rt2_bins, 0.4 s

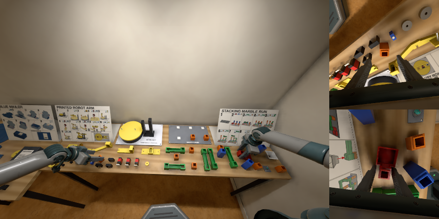R 462 -583 21, 0 0 -100, -95 32 0, 48. L 486 426 81, 36 -23 -91, 54 84 0, 77. Base. Camera 136 -5 814, 72 -5 -69, -6 -100 0

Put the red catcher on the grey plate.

0 128 128 128 128 128 128 213 128 128 128 128 128 128 101 128 128 128
